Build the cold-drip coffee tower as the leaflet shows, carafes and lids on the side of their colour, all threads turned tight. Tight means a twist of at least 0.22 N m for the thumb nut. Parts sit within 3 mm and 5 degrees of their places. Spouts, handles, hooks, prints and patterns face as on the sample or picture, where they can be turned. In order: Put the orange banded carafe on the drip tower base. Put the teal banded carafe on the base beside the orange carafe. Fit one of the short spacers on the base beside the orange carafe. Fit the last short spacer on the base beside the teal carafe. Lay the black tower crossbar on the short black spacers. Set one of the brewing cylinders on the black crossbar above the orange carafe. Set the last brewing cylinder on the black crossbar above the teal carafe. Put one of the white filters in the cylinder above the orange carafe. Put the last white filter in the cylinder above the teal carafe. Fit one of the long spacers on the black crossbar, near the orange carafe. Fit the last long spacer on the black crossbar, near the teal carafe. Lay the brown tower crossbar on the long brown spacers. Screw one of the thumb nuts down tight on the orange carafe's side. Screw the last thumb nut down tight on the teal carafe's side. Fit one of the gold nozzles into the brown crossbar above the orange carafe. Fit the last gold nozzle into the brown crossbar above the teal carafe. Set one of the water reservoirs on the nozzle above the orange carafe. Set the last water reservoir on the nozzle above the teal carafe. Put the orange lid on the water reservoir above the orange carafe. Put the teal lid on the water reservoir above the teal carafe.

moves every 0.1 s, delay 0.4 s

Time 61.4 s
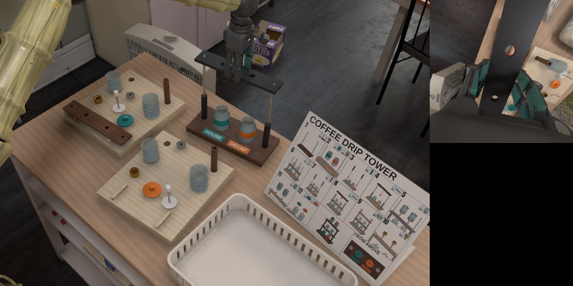C548 R521730538499600500448499415055e425627482

R499499500
hold
hold
R500496500
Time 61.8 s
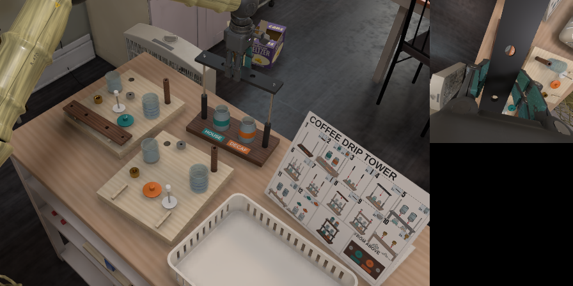C548 R521730538499600500448499415055e425627482

R500494500
R500497500
R499502500
R499505500
R499505500
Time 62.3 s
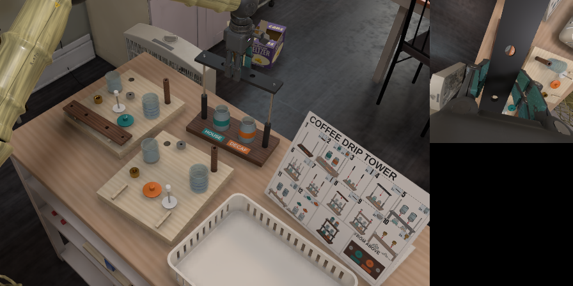C548 R521730538500600500448499415055e425627482

R500504500
R500503499
hold
R499500500
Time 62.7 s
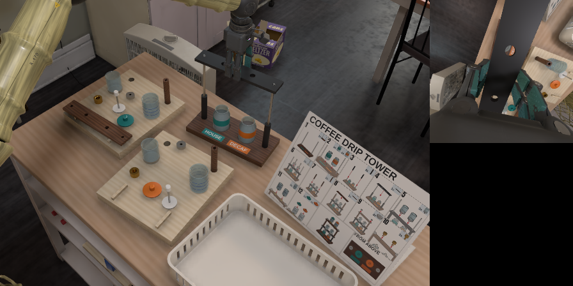C548 R521730538500600500448499415055e425627482

hold
hold
R499503500
R499509500
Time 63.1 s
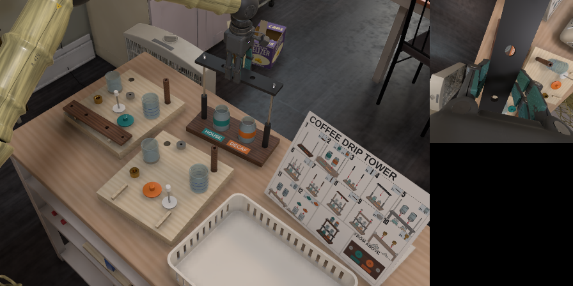C548 R521732538500600500448499415055e426628483

R500519500
R500526500
R499530500
R499530500
R499530499e504518506
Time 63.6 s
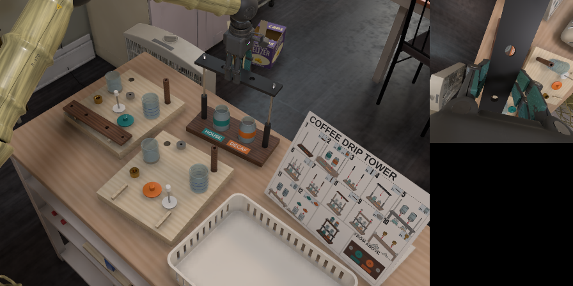C548 R521734538500600500448499415055e426628483

R499529500e503518506
R499529500e504518505
R500529500
R500529500
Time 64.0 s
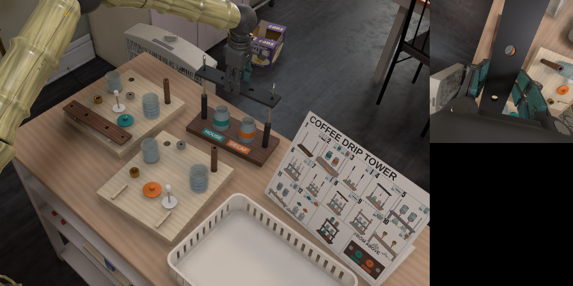C548 R521746538499600499448499415055e428635485

R499525500
R499520500
R500513500
R499506499
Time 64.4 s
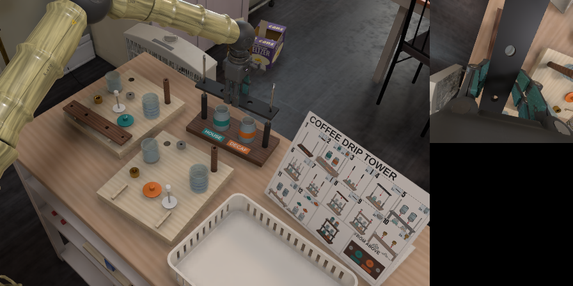C548 R521760538499600499448499415055e430643487

R499503499
hold
hold
hold
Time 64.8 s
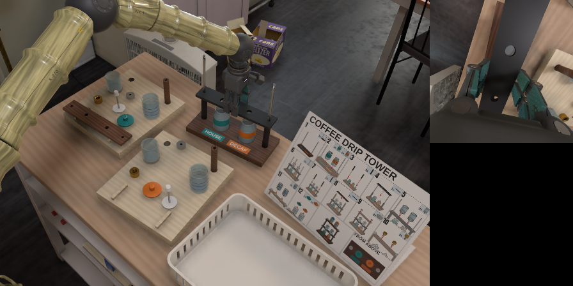C548 R521769538500600500448499415055e432649488

R499499500500500500516
hold
hold
R500498500
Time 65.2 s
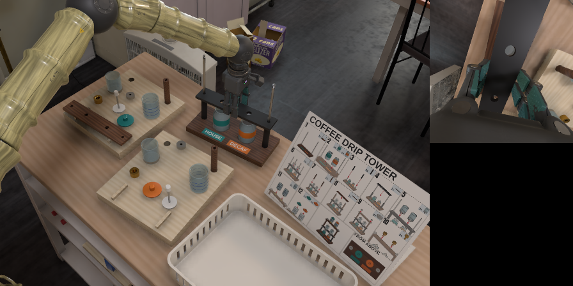C548 R521770538500600500448499415055e433649488

R500497500
R499494500
R497487499
R493481496500499500500
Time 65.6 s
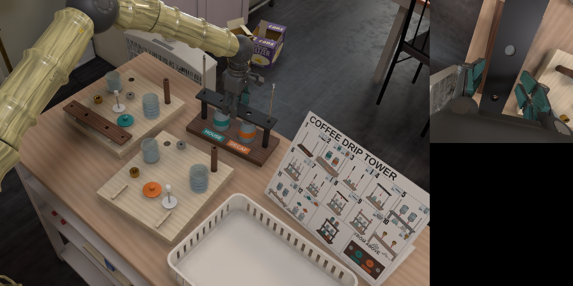C548 R521770538500600500448499415071e433649488

R480480490500496500500
R465485483500492500505e473467500
R456492480500482500500
R452498478499473500500
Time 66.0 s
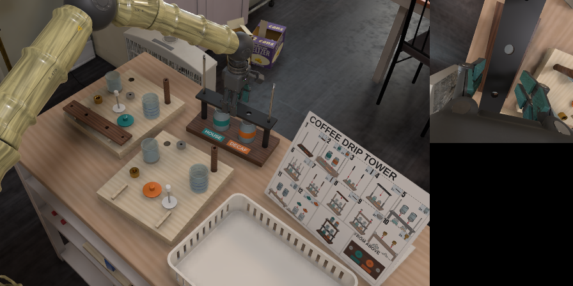C548 R521766538500600500448499414071e432647488

R452503477499468500500
R454505477500467500500
R454505477499467501500
R454505477499467501500e492473486
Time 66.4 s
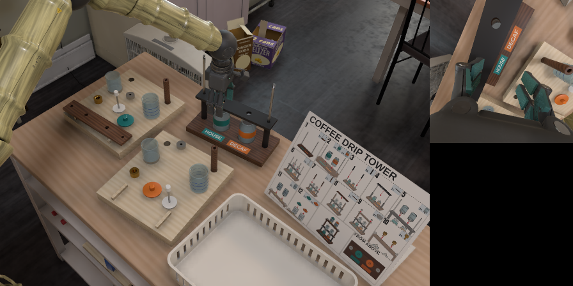C548 R506761530500600500466500406076e422633486

R454505478499468501500e494475486
R453506478499468500500
R455506479500469500500
R455507478500471501500
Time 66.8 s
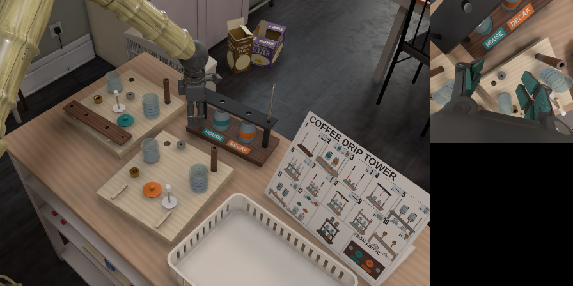C548 R486763520500600500515500401076e417618480

R460509480499479501500
R465512483499487501500
R476513489500494501500
R486512494500498500500
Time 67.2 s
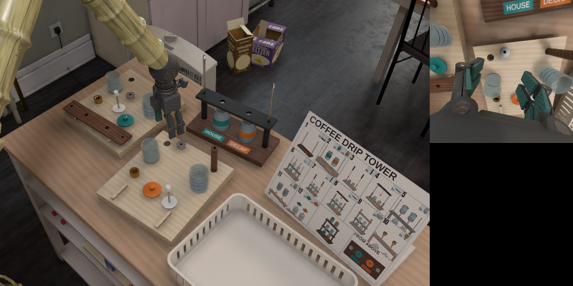C548 R466766510501600500559500419076e415607474

R494509497
R498504499
R500501500
hold
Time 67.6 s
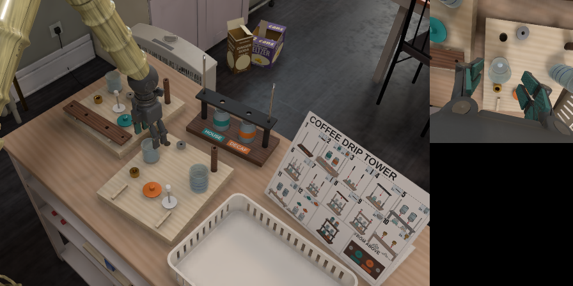C548 R453771503500600500572500431076e416604471

R500500499
hold
hold
R500503500
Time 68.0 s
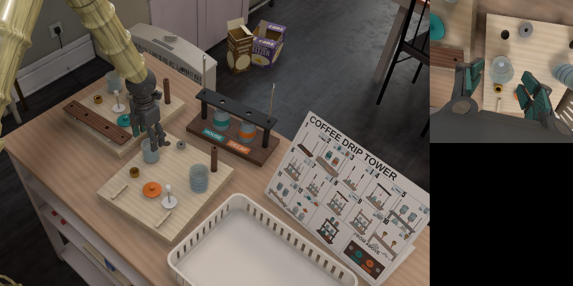C548 R452773503500600500573500431076e417605472

R500508500
R500517500
R500523500
R499522500
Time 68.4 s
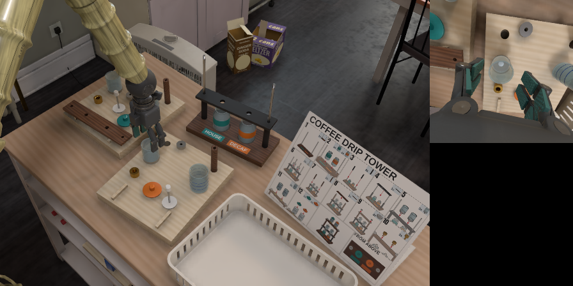C548 R452773503500600500572500431076e417605472

R499517500
R499509501
R499505500500500500469
R500501500
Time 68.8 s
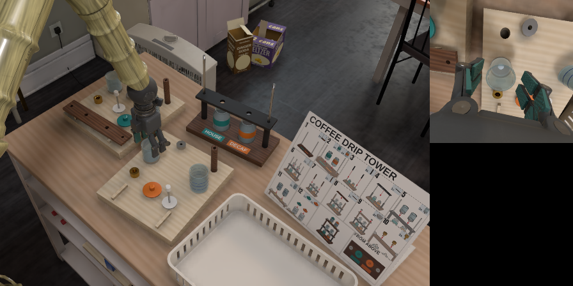C548 R452781503500600500572500431076e420610474

hold
hold
hold
hold
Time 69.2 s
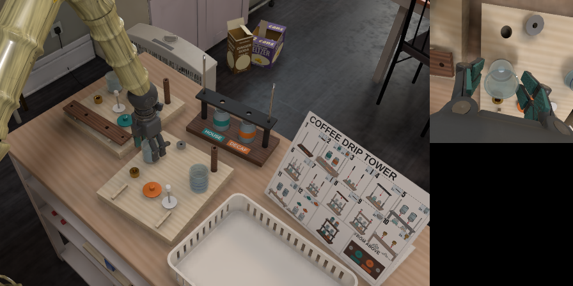C548 R452785503500600500572500431068e422614476

R499498500
R499497500
R500494500
R500488500
R500482500
R501475500
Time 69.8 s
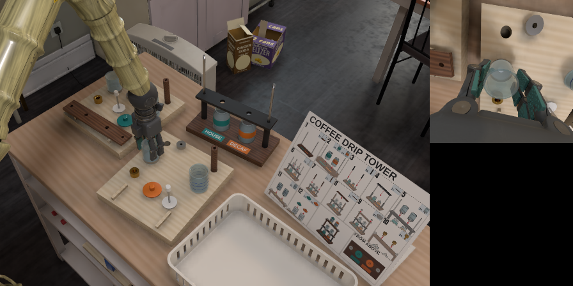C548 R452785503500600500572500431053e422614476

R506469502e486480490
R518468506e490483490
R532470511500499500500e499489491
R544474515500497500500
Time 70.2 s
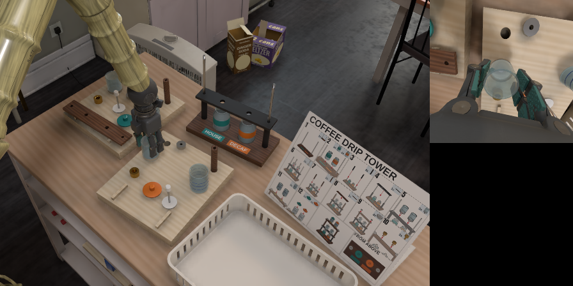C548 R452780503500600500572500431053e420610475

R553476518500496500500
R555480518500495500500
R556481519500495500500
R555482519500495499500
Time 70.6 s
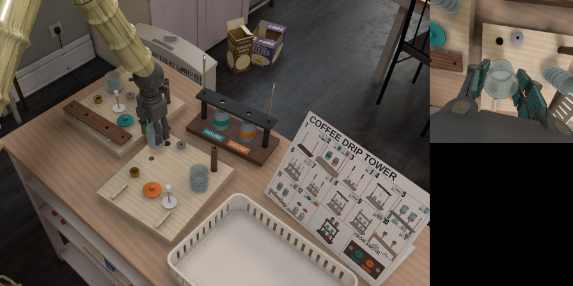C548 R460767505500600500573500432053e417603470

R556481519500495499500
R555482519501495499500e525515499
R556482519501495499500
R554483519500495500500
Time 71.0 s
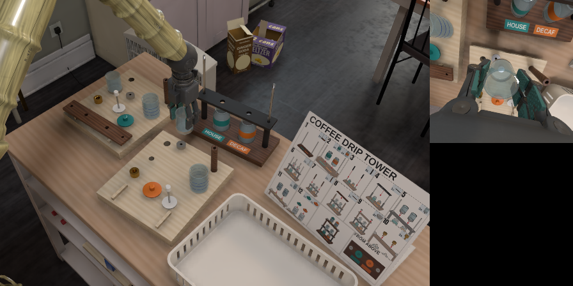C548 R483758514499600500578501437053e427605468

R552484518500495500500
R546489516501497499500
R539495513501498499500
R526504509
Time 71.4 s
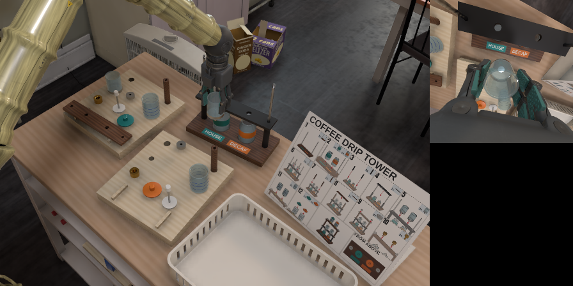C548 R508749523499600499582500443053e438612467

R514511506
R504511503
R499508501
R498504500
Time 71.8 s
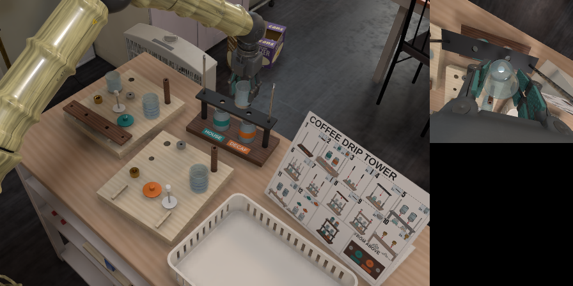C548 R529745530499600499585500448053e450622467

hold
R499500499
hold
hold
